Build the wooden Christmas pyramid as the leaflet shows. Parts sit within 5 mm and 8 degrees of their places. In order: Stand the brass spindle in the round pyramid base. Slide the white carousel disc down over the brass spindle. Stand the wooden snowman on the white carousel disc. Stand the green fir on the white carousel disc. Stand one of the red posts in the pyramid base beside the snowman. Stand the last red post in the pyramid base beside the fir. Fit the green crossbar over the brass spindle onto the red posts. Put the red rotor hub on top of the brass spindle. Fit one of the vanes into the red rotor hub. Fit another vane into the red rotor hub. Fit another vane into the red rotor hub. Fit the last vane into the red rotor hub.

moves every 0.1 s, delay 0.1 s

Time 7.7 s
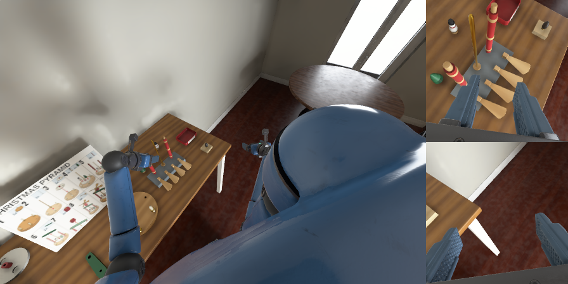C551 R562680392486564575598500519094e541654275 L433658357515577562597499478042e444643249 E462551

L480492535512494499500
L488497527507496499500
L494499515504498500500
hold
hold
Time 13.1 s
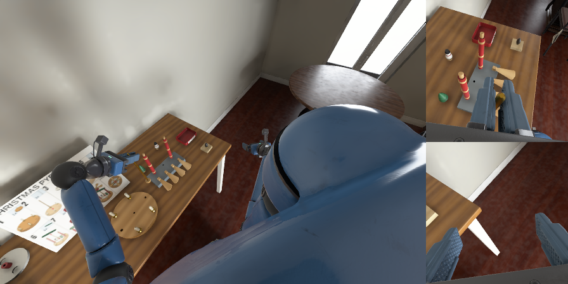C551 R562680392486564575598500519094e541654274 L426636340535564569589500455011e437645243 E462551

L496490473
L498495486
hold
hold
hold
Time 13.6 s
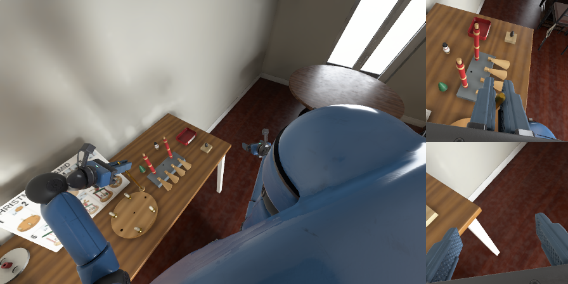C551 R562680392486564575598500519094e541654274 L424633330537564567588500452011e436646239 E462551

hold
hold
R500502499 L500501499
R500508500e500508500 L500507500e500508500
R500516500e500517500 L500516500e500517501
R500522500e500522500 L500523500e500522500
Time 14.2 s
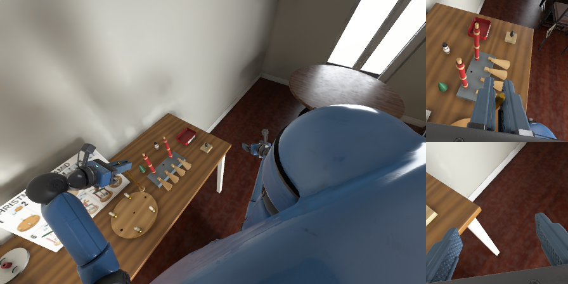C551 R562681392486564575598500519094e541654274 L424633330537564567588500452011e436646239 E462551

R500525500e500521500 L500526500e501522498
R500523500e500520500 L500523500e501521499
R500521500e500520500 L500520500e500520500
R500519500e500520500 L500518499e500520501
R500517500e500520500 L500517499e499519502
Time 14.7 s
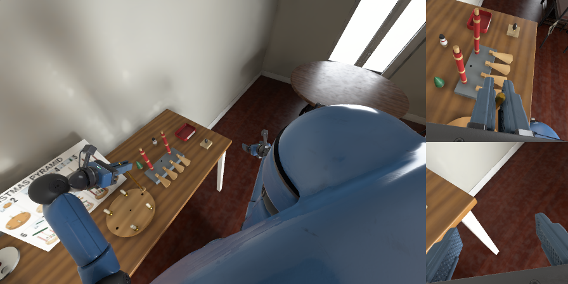C551 R562682392486565575598500519094e541654274 L424634330537564567588499452011e436647238 E462551

R501512500e500519501 L500512500e498517504
Re500511501
R500500500
hold
L501501499
